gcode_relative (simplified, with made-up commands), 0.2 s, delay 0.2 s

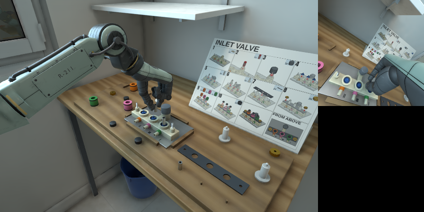R 374 -392 122, 1 -3 -100, 44 -89 3, 0, tips 20 45 149, 21 71 150, 8 53 81, -13 51 72. Base. Camera -176 -351 448, 85 -8 -52, -11 -99 -2

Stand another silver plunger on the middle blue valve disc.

G91 G1 X1.6 Y0.7 Z-3.7
M100 (thumb) -1.2 -1.9 0.2
M100 (index) -0.1 1.2 0.2
M100 (ring) 0.0 -1.1 0.0
